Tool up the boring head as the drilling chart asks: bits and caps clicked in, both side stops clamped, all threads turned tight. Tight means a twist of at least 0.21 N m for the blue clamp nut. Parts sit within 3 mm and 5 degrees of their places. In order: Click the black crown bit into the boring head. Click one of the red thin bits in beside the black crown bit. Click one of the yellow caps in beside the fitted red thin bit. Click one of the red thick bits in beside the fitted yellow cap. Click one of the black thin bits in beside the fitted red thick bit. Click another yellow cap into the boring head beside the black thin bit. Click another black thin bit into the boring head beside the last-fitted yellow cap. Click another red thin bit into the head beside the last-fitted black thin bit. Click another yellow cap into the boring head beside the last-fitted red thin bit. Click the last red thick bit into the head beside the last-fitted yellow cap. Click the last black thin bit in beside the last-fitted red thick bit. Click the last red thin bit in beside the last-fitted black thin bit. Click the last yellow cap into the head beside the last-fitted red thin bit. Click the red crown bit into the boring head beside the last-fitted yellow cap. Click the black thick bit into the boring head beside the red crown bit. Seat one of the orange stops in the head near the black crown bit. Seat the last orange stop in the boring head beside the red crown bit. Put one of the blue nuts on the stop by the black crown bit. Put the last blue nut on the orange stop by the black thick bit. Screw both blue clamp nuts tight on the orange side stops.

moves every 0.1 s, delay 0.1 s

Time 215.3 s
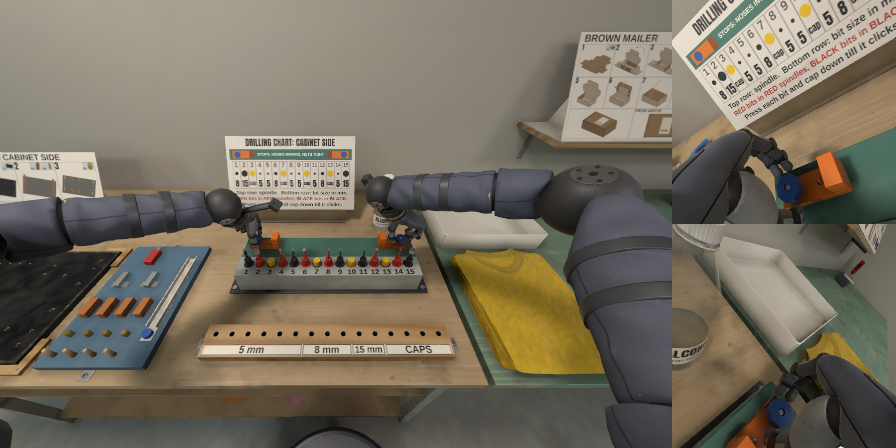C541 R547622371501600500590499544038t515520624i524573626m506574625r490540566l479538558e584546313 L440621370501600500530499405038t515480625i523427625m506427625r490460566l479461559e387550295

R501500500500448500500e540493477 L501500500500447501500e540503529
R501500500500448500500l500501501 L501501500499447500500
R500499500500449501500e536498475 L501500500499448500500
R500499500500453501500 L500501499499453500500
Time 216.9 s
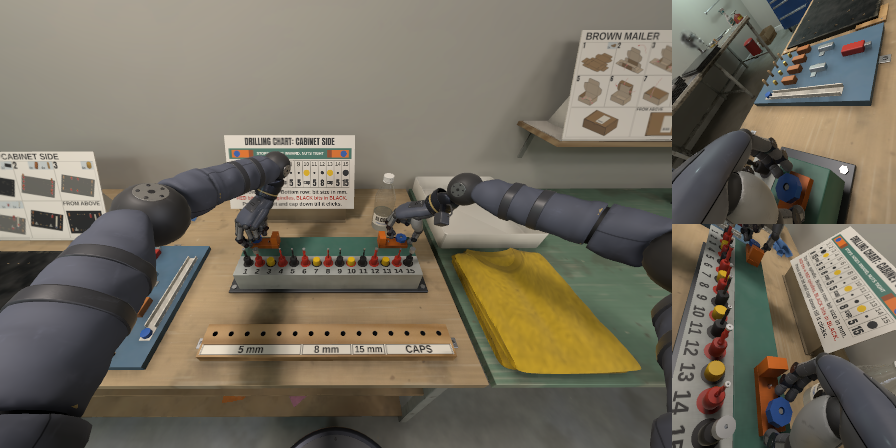C541 R547621371500600500416500554038t515520624i524573626m506574625r490540566l479539559e613558295 L440621370500600500566500575038t515480625i523427625m506427625r490460566l479461560e431556316

hold
hold
R501500500
hold
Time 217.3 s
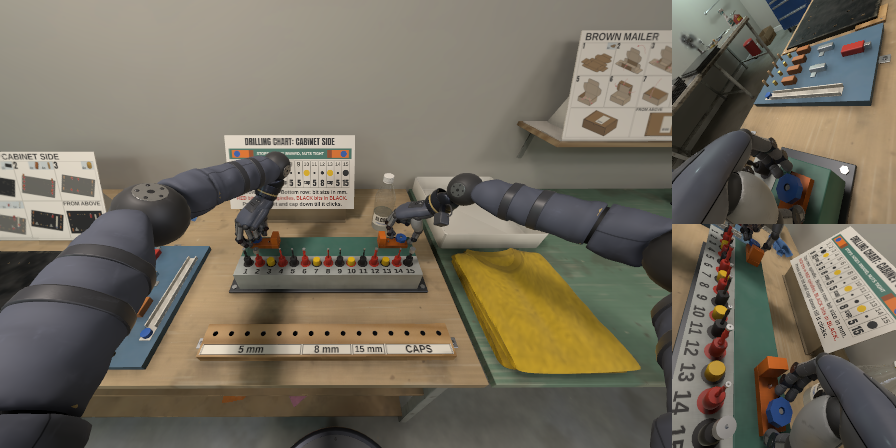C541 R547621371500600500416500554038t515520624i524573626m506574625r490540566l479539559e613558295 L440621370500600500567500574038t515480625i523427625m506427625r490460566l479461560e431556316

hold
hold
R499500500500501499500t500504501i500493500m500495500 Lt500494500i500504500m500505500
Rt500504501
R499500500t500505500i500493500m500494500 L500500500500501500500t500494500i500504500m500505500
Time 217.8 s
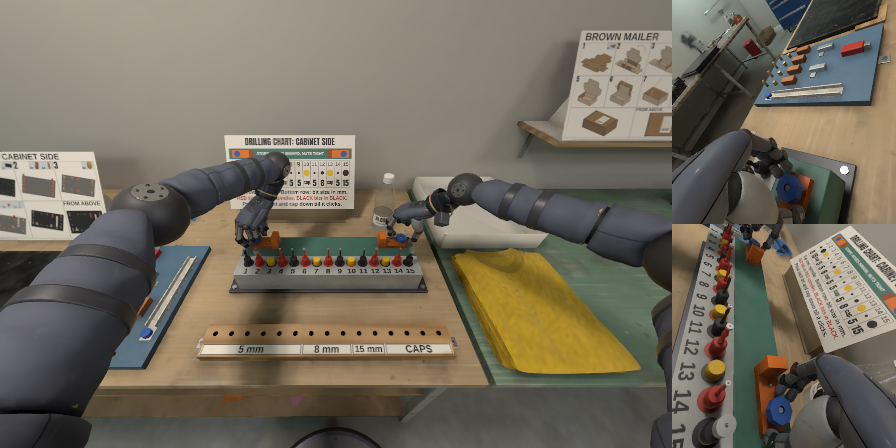C541 R547621371500600500416500555036t515521624i524572626m506573626r490540566l479539559e613557295 L440621370500600500567500574036t515479625i523428625m506428625r490460566l479461560e430556316

R500500500500501500500t500506500i500495500m500494500 Lt500495500i500504501m500505500
Rt500507499i499498499m500494499 L500500500500501500500t500500499i500504501m500505500
R500500499500501500500t500502499i499496499m500499499 L500500500500501500500i500505500m500501500
R500500499500502500500t500507498i499493498m500497498r500500499l500500499 L500500500500502500500t500495499i500503499m500502499
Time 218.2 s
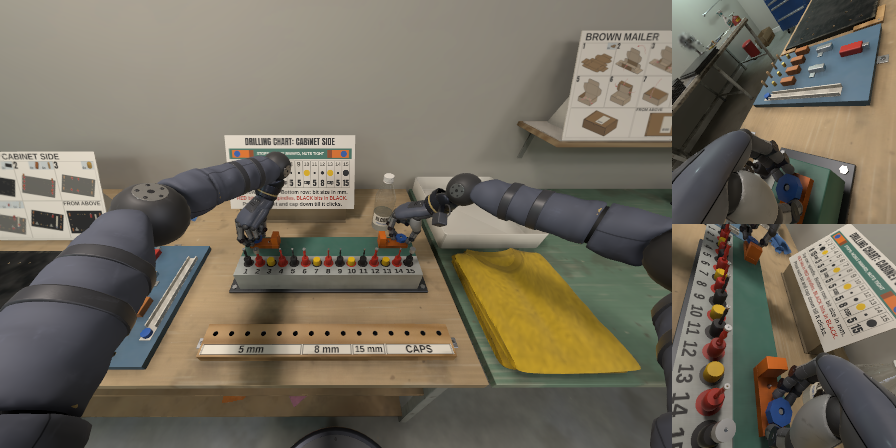C541 R547621371501600500417500556026t515526625i524567626m506566626r490540566l479539559e612557296 L440621370500600500568500574026t515474625i524432626m506433626r490460566l479461560e431556316

R500500500500506500500t501513496i499490497m500494497r500500497l501500497 L500500500500506500500t501487498i500504498m500505498r500500498l500500498
R501500500500516500500i499491498 L500500500500516500500t502482496i499507498m500508497r500500497l501500497e492488498
R501499499500526500500t502513497r500500497l501501497 L500500500500526500500t501486497i499506499m500507498
R500499499500531500500r500500497l501500498e502487497 L500499500500531500500i499506499r500500497l501499497
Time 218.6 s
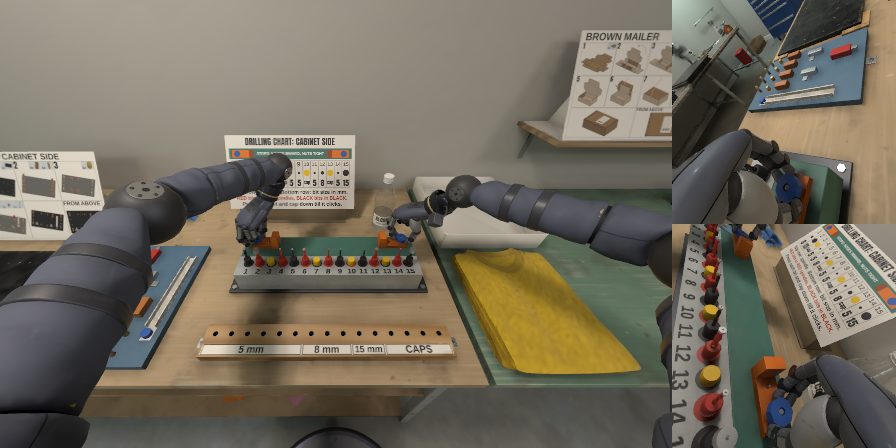C541 R547621371501600500424501565023t514527624i525565626m507565624r490540563l479539557e613556295 L440621370500600500576500565024t516473624i524434625m506433626r490460564l479461558e429554316

R500500499500533500500t503513497i498490497l500500498e500497500 L499499500500533500500r500500497
R500500499500533500500t504514496i498489497m499493498r500500497l500500498 L499500500500533500500l500500498
R500500500501535500500t504516496i498488497m499492498l500500498 L500500500500534500500t499486496m500507497r500500497l500500498
R499499500501540499500t504514496i498489497m500494498r500501497l500501498 L500500499500539500500t499487497i499504499l500500498
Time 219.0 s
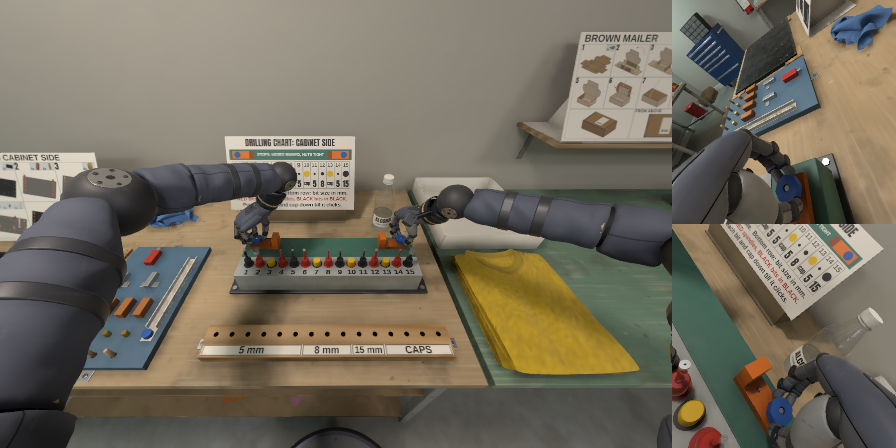C541 R547622371500600499461501592023t514527624i525566626m506565625r490540560l479540554e613554294 L440622370500600500597500523023t516473625i524435625m506434626r490460561l479460555e421548314

R499499500500545500500t503512497i498490497m500496499l500501498e481499517 L500500499500544499500r500499497l500499498
R499499500500549500500t503514497i497489497m500495499 L499500499500548499500t499486496i499505498l500499498
R499499500500552500500t504516496m500495498r499501498l500501499e466500526 L499500499500550500500t499484495i499506498m499508497e464487480
R499499500500553500500t504517495i498489497l500501499 L499500500501551500500t499482495i499507498m499509497r499499498l500499499
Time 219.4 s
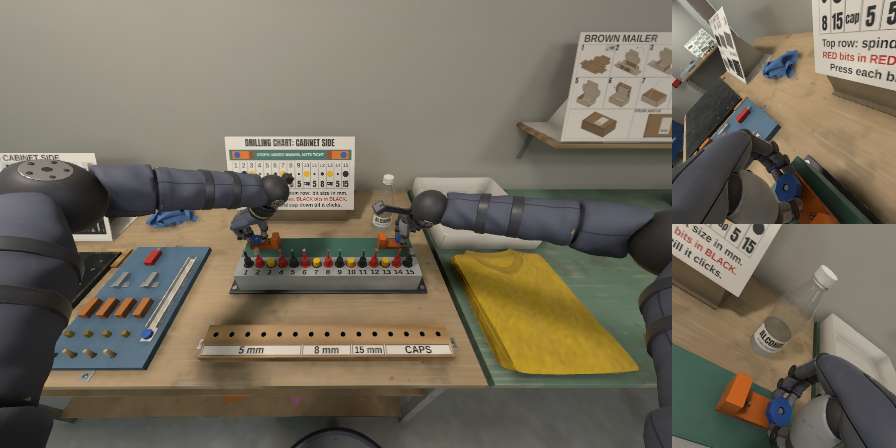C541 R547622371500600500524500597023t514527624i525565626m506564625r490541558l479541552e606554301 L440622370500600500592500461023t516473625i524435625m507434625r490459558l479459552e409543309

R499499500500553499500t504518495 L500500500500552500500l500499499
R499499500499553499500r500502499e457507523 L499500500500552499500e458507472
R499499501499551500500 L499500500500551499500t498483495r500499499
R499499501500547500500e463508515 L499500500501547500500
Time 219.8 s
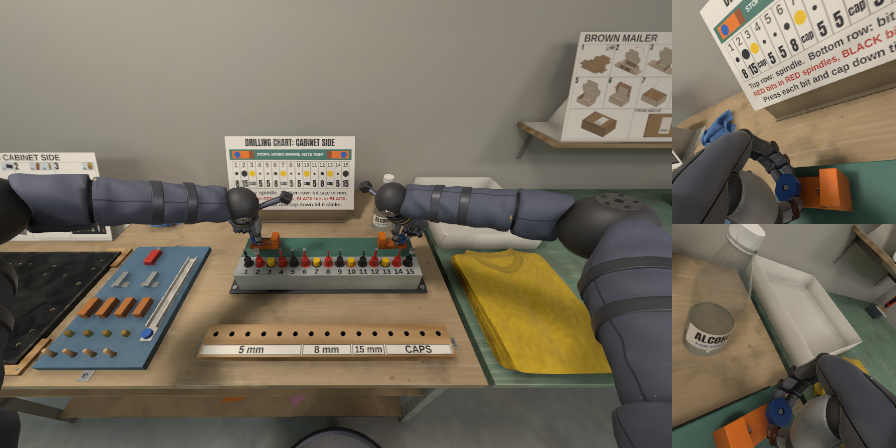C541 R547622371500600500585500553023t514527624i525565626m506564625r490542556l478542551e590556311 L440621370500600499540500408022t516472624i524435625m506434625r490458556l478458551e393542299

R500500500500543500500e465500512 L499500500500542500500e486502487
R500499500499539500500e466491510 L499500500500538499500e493498493
R500499501499535500500e469489507 L498500501500533499500e491501491
R500499501500532500500e473493505 L498500501500530499500e495504496
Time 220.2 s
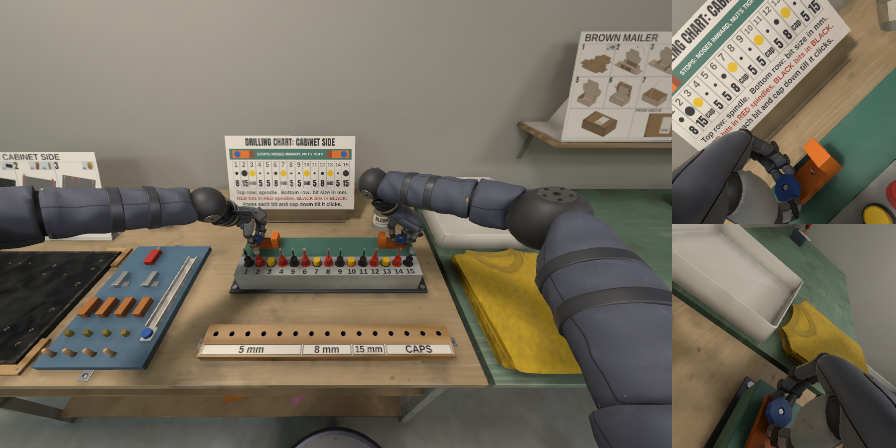C541 R547622371501600500600499492023t513527624i525565626m506564625r490543556l478542551e575556316 L440621370499600499477499403022t515472624i524435625m506434626r490457556l478458551e384542291

R500499501500530501500t507518495 L499499501500529499500e491522495
R500499501500531501500 L499499502500530499500e490539496
R500499501500532501500 L499499501500532499500e494542499
R500499501500525501500 L499499501500524499500
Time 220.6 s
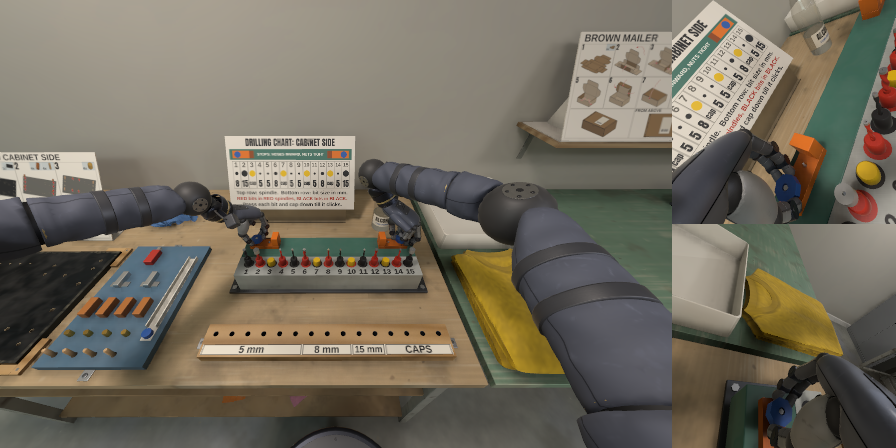C541 R547622371501600500586499449023t514527624i525565626m506565625r490543556l478542551e565557318 L440621370500600500437500422022t515472624i524435625m506434626r490457556l478458551e381551289

R501499501500512501500 L500499501500511499500
L500499501
hold
Rt506516495 Lt497487496i499505498m500508497r500499500
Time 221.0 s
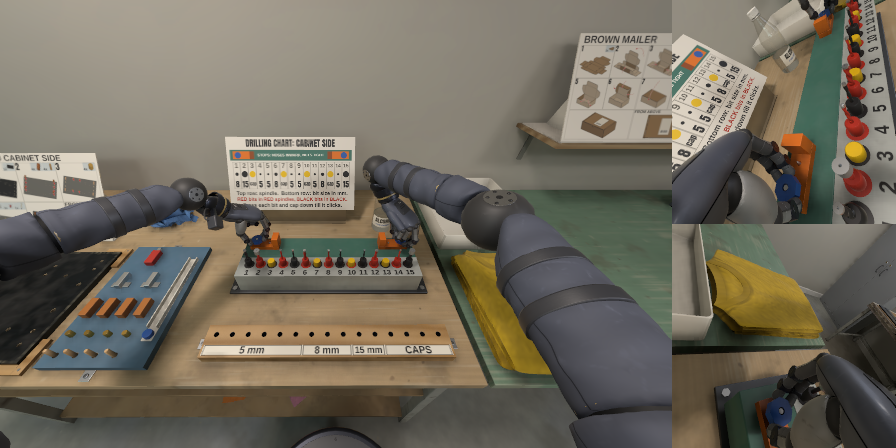C541 R547622371501600500572500431023t514527624i525565626m506565625r490543556l478542551e561560318 L440622370500600500421501438022t516472624i524435625m506434626r490457556l478458551e381558289

Rt503508498i499495498m500497499 Lt499494498i500503499m500504498
R501499501500499501500t500499500i500501500m500501500 L500500501500498500500t501500500i500499500m500499500r500501500
R501499501500497501500t500498500i500502500m500502500 L500500501500497500500t500501500i500498500m500498500r500501500
R501500501500496501500t500498500i500503500m500503500 L499500501500497500500t500502500i500497500m500497500
R500500501500489500500t501497500i500504500m500504500 L500500501500489500500t499503500i500496500m500496500
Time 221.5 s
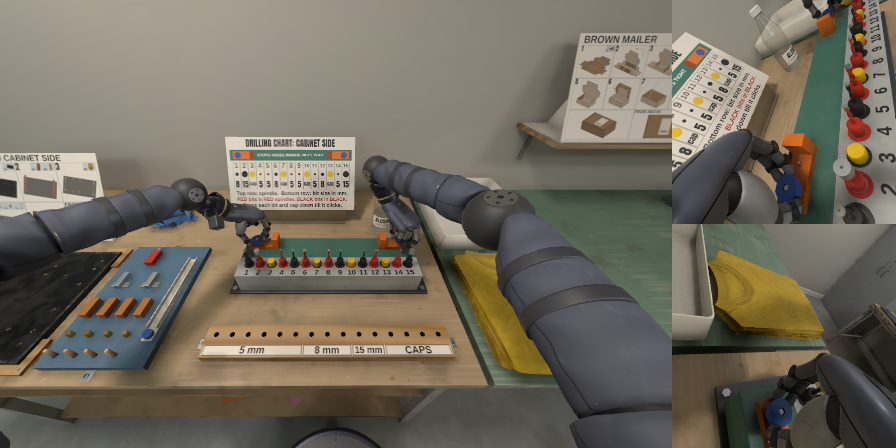C541 R547622371501600500574500432026t514525624i525567626m506566625r490543556l478542551e561559318 L440622370501600500423501436026t516474625i524433625m506432626r490458556l478458551e381558289

R500500500500478500500t501494500i500508500m500507500r500498502l500499502 L500500500500477500500t499506500i500494500m500495500r500501502l500501502
R499500499500470501500t501495500i499506500m500506500r500499504l501497503 L501499499500470500500i500495500r500501503l500501503
R500500499500468501500t501498500i499503499m500503500r500498507l501498505e520485497 L501500498499468500500r500501507l501502506
R500500500500468500500l500499503 L501500499499468500500t500501500r500501506l500501504
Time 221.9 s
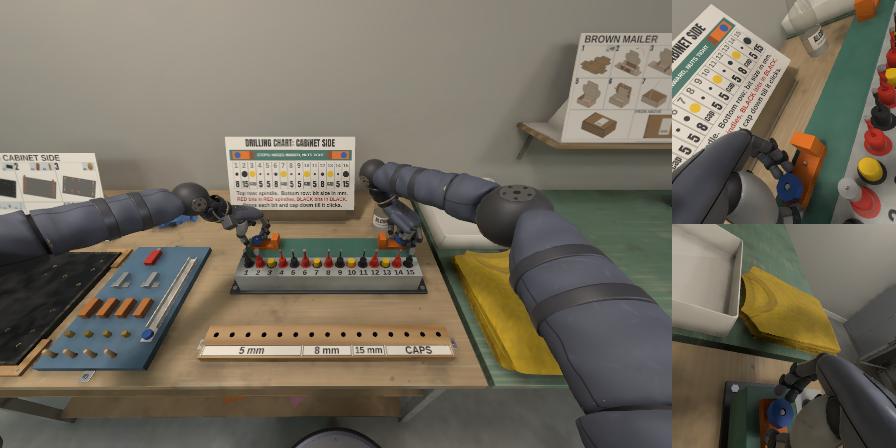C541 R547622371500600500590500456038t514520624i524574626m506573625r490542558l478540553e567557318 L439622370500600500444500417036t515479625i524427625m506427625r490459558l478459552e380554288

R500500500499468500500i500499500r500500504l500500502 L500500501500467500500l500500503
R500500500499464500500r500500502l500500502 L500499501500462500500r500500502l500500502
R500500500500459500500r500500502e528486491 L501499500500457500500r500500502
R500499499500454500500r500500502 L501499500500453501500r500500502
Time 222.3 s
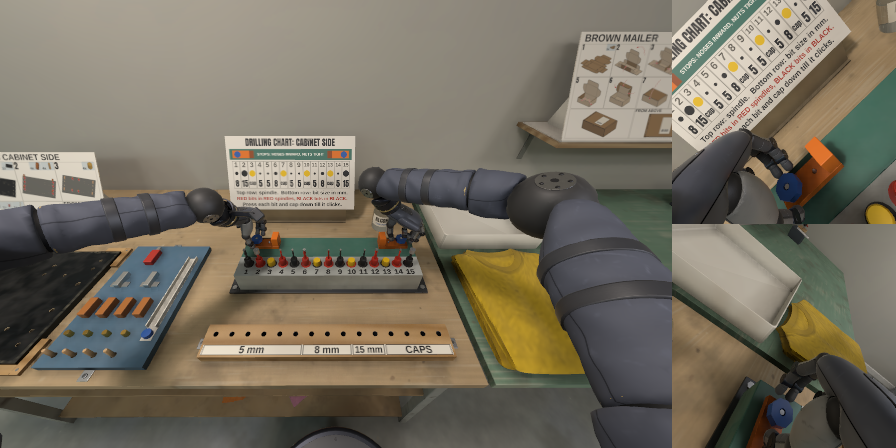C541 R547622371500600500600500504038t515520624i524574626m506573625r490541564l478539556e576550316 L439622370501600499490499400038t515480625i524426625m506427625r490460564l478460557e382551290

R501499499500450500500r500500502l501500502e536486485 L501500500500450501500r500500502l500500501
R501500500500449500500r500499501 L501500501500447501500
R500500500500449501500e539491479 L500500501500446500500m501500500e539503529
R500500500500448501500l500500501 L501501500499447500500l501501501
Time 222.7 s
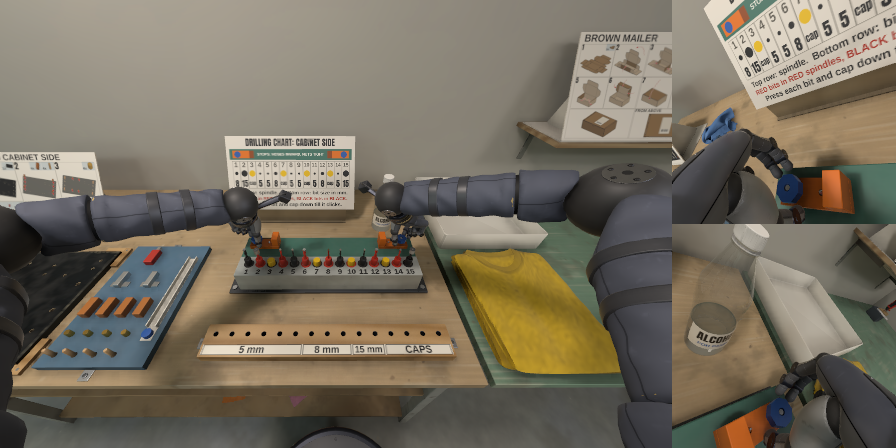C541 R547622371501600500572499569038t515520624i524573626m506573625r490541566l479539559e591545310 L439621370500600500559500419038t515480625i524426625m506427625r490460566l478460559e393552300

R500500500500448500500e537498476 L500501499499447501500
R501500500500449500500 L501501498499448500500
R501499500500451501500e525498480 L501501499499450500500e538508517
R501500500499456501500e515495486 L500501499499455500500e536498515
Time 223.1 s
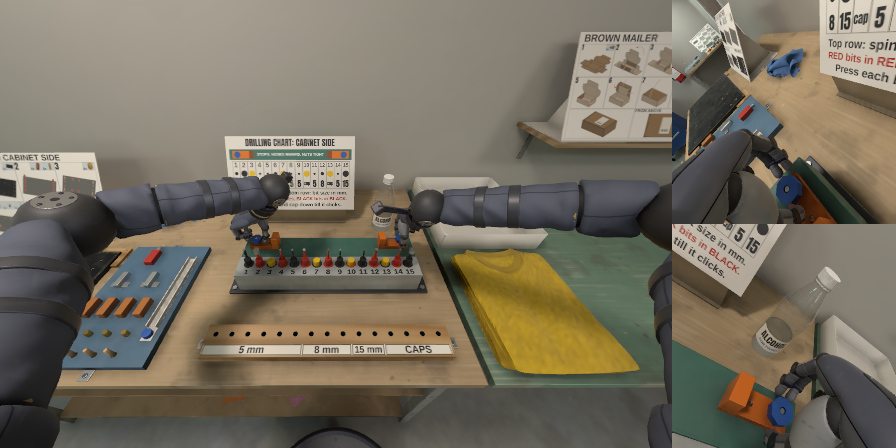C541 R547622371501600500504500600038t515520624i524573626m506573625r490540566l479539560e605544300 L439621370500600501599500483038t515480625i524426625m507427625r490460566l479461560e409556310

R501499501500464501500e506496494 L500500499499463500500e532492510
R500499502500470501500e503499497 L500500500499469500500e526495507
R500499501500471501500e508518496 L500500500500471500500e523499507
R500500501500470500500e511535496 L500499500500470500500
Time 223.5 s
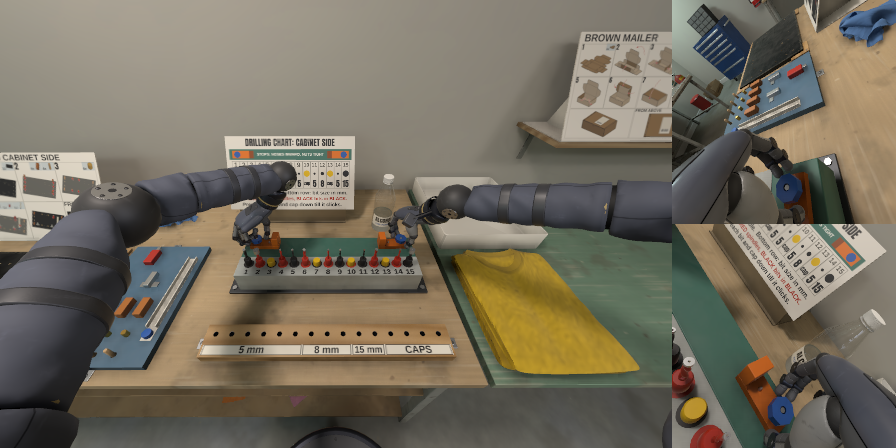C541 R547622371501600500450501587038t515520624i524573626m506573625r490540566l479539560e610542296 L439622370500600500592500540038t515480625i524426625m507427625r490460566l479461560e422555315

R501501500500469500500e508544498 L500499500500469500500
R501500500501473501500 L501500500500474500500
R501500500500485501500e500519500 L500501500500486500500e508505501
hold
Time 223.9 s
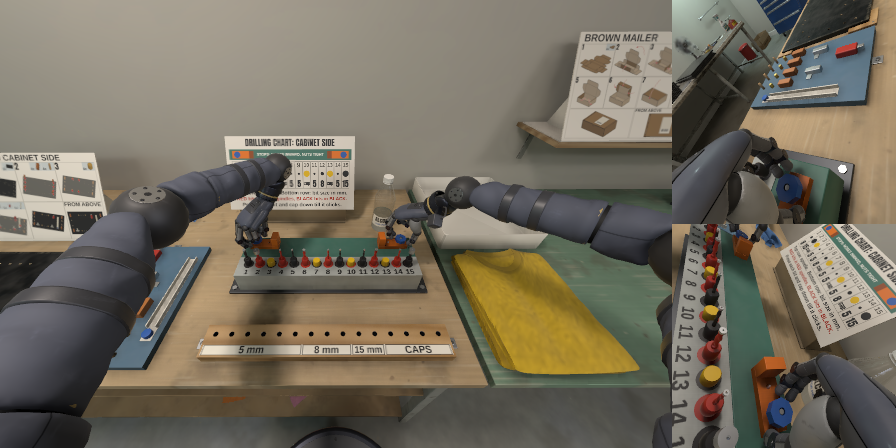C541 R547622371500600500419500558038t515520624i524573626m506573625r490540566l479539560e612557295 L439621370500600500567500574038t515480625i524426625m507427625r490460566l479461560e430558316

hold
hold
Rt500505500i500494500m500496500 L500500500t500494500i500504500m500505500
R500500500500501499500 L500500500
